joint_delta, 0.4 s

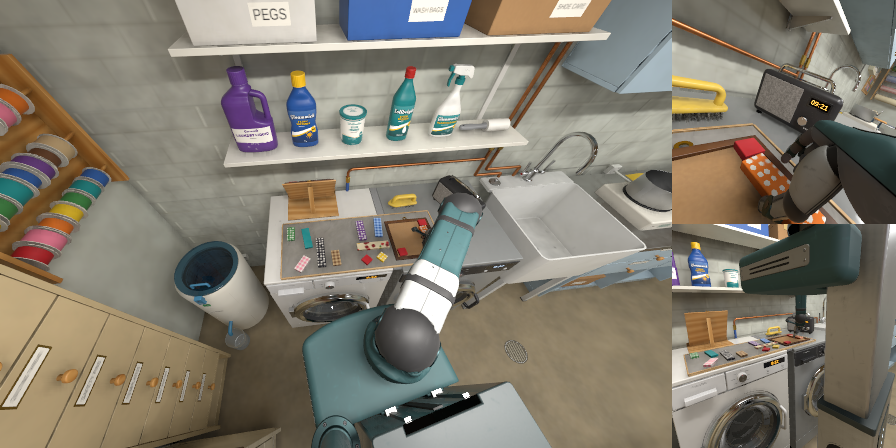R joints 49 80 84 -39 27, 506 -477 37, 43 -9 -90, 31 -92 24, 33, tips 15 13 124, 15 79 125, 6 44 73. Torso joints 864. Base. Camera 11 152 958, 58 -17 -79, -28 -96 0

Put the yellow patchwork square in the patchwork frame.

R497487517496499499t500500500i500500500m500500500 B500500500
